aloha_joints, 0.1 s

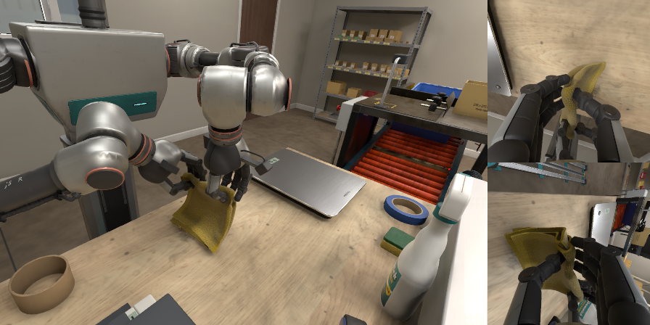R joints 52 32 -50 104 -94 72 144, 497 -5 121, 3 73 -68, -4 68 73, 8, tips 0 -12 146, 23 12 146, 0 14 148, -23 11 147. L joints 95 2 -96 53 -85 102 -36, 601 10 130, -11 20 -97, 6 -98 -21, 10, tips 0 13 145, 23 -7 146, 0 -14 148, -23 -9 147. Torso joints 711. Camera 912 -320 445, -56 68 -46, 74 67 8
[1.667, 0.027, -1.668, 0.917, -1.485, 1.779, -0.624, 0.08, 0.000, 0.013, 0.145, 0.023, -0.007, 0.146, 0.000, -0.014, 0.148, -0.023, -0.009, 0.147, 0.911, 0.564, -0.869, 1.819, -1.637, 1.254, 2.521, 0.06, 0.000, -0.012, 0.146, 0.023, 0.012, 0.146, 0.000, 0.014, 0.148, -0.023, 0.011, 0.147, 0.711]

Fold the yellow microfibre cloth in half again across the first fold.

[1.648, 0.124, -1.678, 1.019, -1.499, 1.757, -0.617, 0.00, 0.000, 0.010, 0.144, 0.023, -0.008, 0.146, 0.000, -0.010, 0.146, -0.023, -0.007, 0.146, 0.912, 0.483, -0.913, 1.792, -1.711, 1.225, 2.563, 0.00, 0.000, -0.009, 0.144, 0.023, 0.012, 0.146, 0.000, 0.008, 0.146, -0.023, 0.008, 0.146, 0.711]
